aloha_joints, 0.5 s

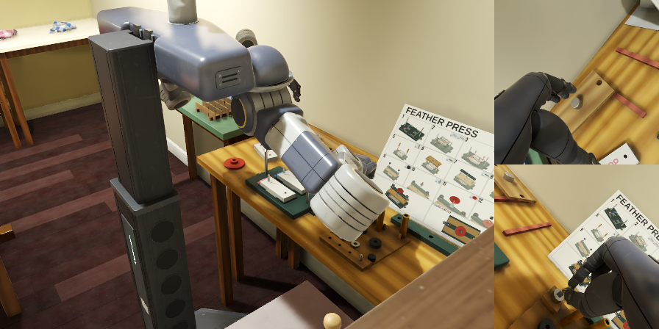R joints 96 78 -129 128 7 -20 56, 383 -213 155, 29 14 -95, 86 39 32, 0, tips 15 36 124, 16 53 125, 7 45 63, -10 43 56, -22 42 51. L joints 61 53 -65 112 51 -86 11, 480 220 238, 0 0 -100, -94 34 0, 96, tips 15 12 123, 21 -106 124, 4 -106 125, -13 -107 122, -28 -104 102. Torso joints 644. Base. Camera -395 -868 807, 48 72 -51, 82 -57 -3
[1.061, 0.926, -1.138, 1.951, 0.888, -1.505, 0.199, 1.00, 0.015, 0.012, 0.123, 0.021, -0.106, 0.124, 0.004, -0.106, 0.125, -0.013, -0.107, 0.122, -0.028, -0.104, 0.102, 1.682, 1.360, -2.258, 2.226, 0.130, -0.354, 0.973, 0.00, 0.015, 0.036, 0.124, 0.016, 0.053, 0.125, 0.007, 0.045, 0.063, -0.010, 0.043, 0.056, -0.022, 0.042, 0.051, 0.644, 0.000, 0.000, 0.000]

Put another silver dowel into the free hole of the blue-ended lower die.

[1.061, 0.926, -1.138, 1.952, 0.888, -1.504, 0.199, 1.00, 0.015, 0.012, 0.123, 0.021, -0.106, 0.124, 0.004, -0.106, 0.125, -0.013, -0.107, 0.122, -0.028, -0.104, 0.102, 1.593, 1.360, -2.264, 2.312, 0.213, -0.651, 1.007, 0.01, 0.016, 0.048, 0.120, 0.018, 0.040, 0.121, 0.007, 0.045, 0.063, -0.010, 0.044, 0.055, -0.021, 0.041, 0.052, 0.644, 0.000, 0.000, 0.000]
